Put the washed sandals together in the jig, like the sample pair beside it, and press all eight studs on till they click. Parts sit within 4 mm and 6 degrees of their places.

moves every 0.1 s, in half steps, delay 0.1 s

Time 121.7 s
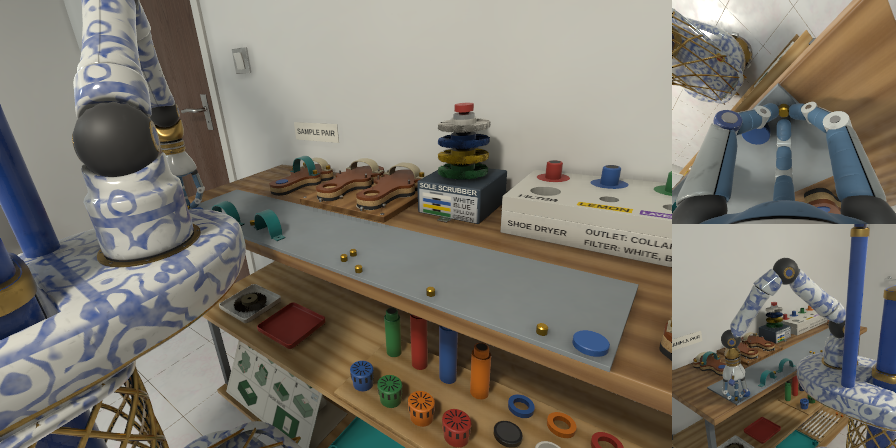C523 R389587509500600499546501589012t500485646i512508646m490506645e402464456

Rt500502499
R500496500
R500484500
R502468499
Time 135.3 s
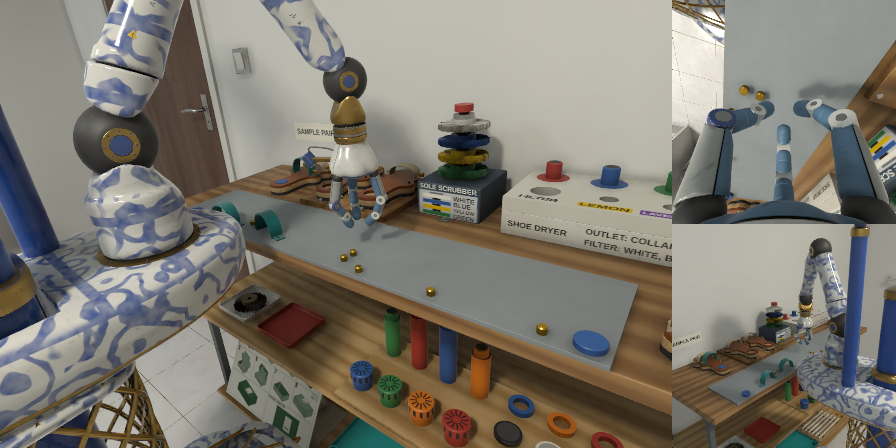C523 R506575422500600500580500560027t500479647i519510647m481511647e456449414

R553506408498492501500
R561506412498492501500
R564504415500492500500
R566504416499494498500
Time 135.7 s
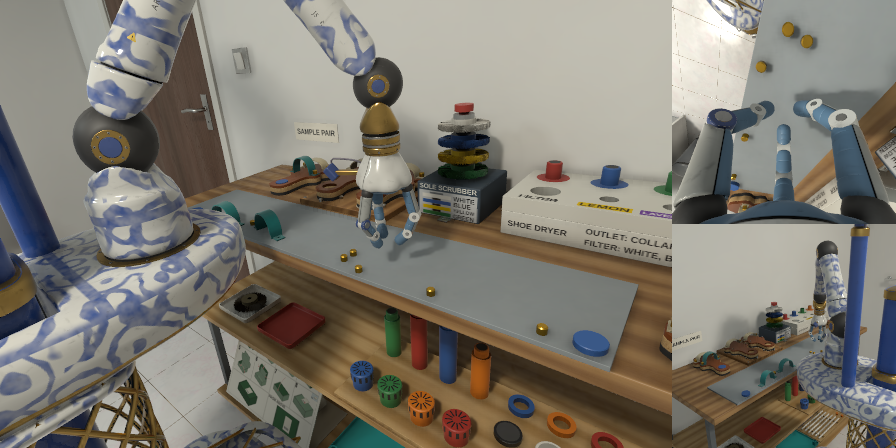C523 R518576402499600500576501565027t500479647i519510647m481511647e466453405

R569504417499494498500
R569504419499494498500
R569504419497494499500e545542470
R569504419497492499500e544546468
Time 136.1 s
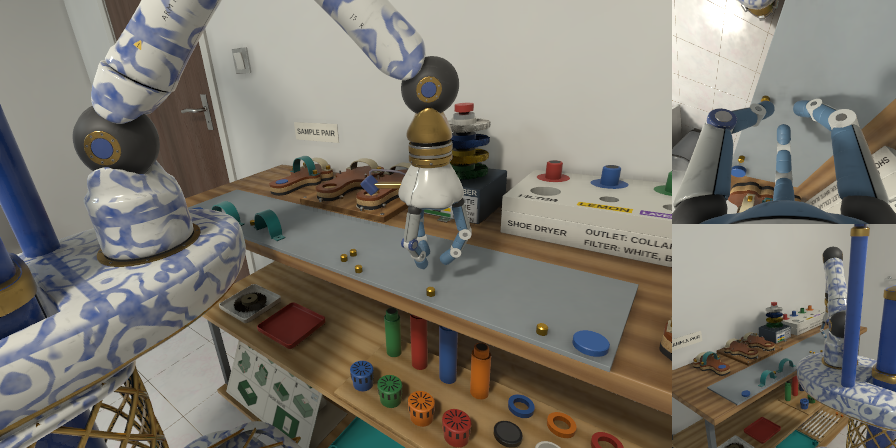C523 R533577383499600500573500569027t500479647i519510647m481511647e476462397

R570504421499492498500e543548460
R568506422499494498500
R563510425499494498500
R556512434499494498500
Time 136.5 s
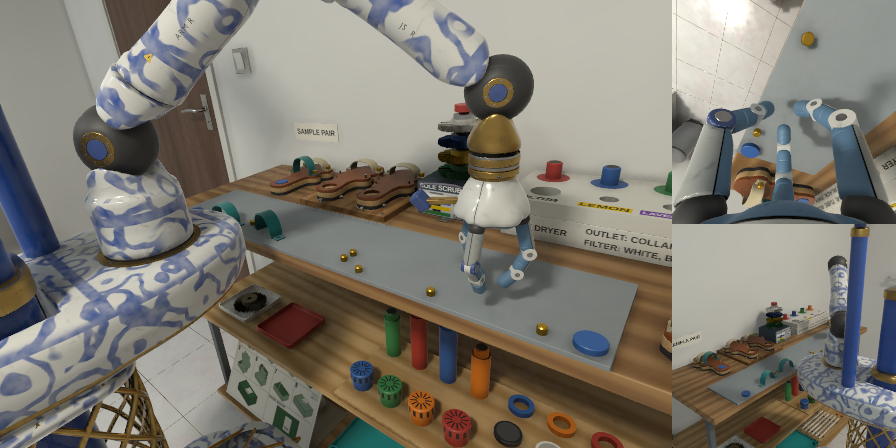C523 R549578366499600500569501573027t500479647i519510647m481511647e486474388

R544516449
R529518469499498498500
R516514484
hold
